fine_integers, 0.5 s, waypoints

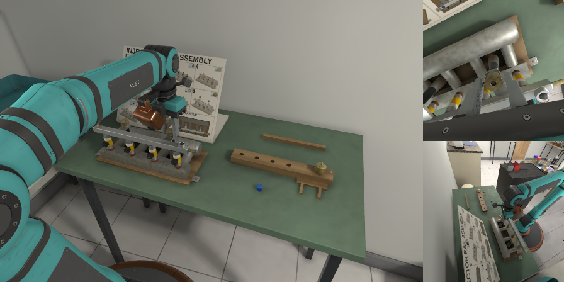R 397 235 137, 0 0 -100, 34 -94 0, 35. Camera 50 -420 671, 48 62 -62, 78 -63 -3
39707,23479,13695,-30923,-5442,25,3544

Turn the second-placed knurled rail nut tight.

39718,23443,13693,-31325,-2229,57,44
